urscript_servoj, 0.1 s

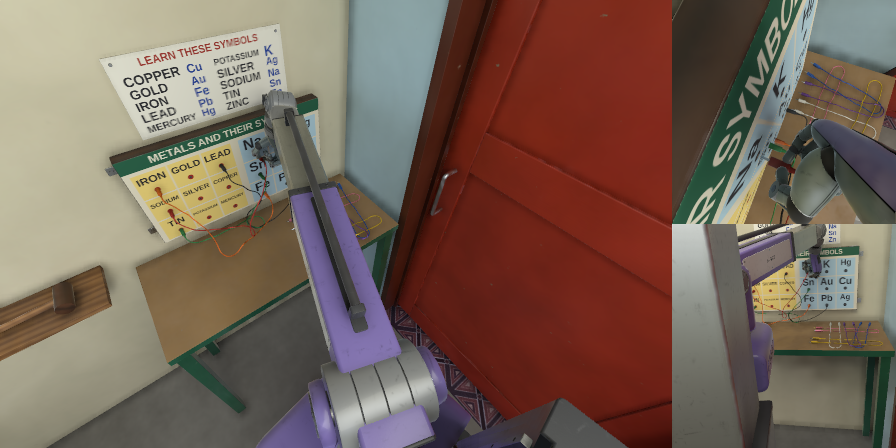R joints 27 98 208 15 -85 89, 756 -255 274, 48 63 -61, -13 -63 -76, 0, tips 19 37 104, 19 57 103, 7 32 71, -8 29 64, -17 31 57. Torso joints 656. Base. Camera 13 115 855, 48 -46 -74, -69 -72 0
servoj([0.4637, 1.7177, 0.208, 0.2540, -1.4903, 1.5594])
rq_move(255)
set_thumb([0.019, 0.037, 0.104])
set_index([0.019, 0.057, 0.103])
set_middle([0.007, 0.032, 0.071])
set_ring([-0.008, 0.029, 0.064])
set_little([-0.017, 0.031, 0.057])
set_torso([0.656])
set_base([0.000, 0.000, 0.0000])

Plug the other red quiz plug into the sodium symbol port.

servoj([0.4621, 1.7166, 0.213, 0.2538, -1.4885, 1.5609])
set_thumb([0.020, 0.044, 0.101])
set_index([0.020, 0.051, 0.100])
set_middle([0.007, 0.032, 0.070])
set_ring([-0.008, 0.029, 0.063])
set_little([-0.017, 0.031, 0.058])
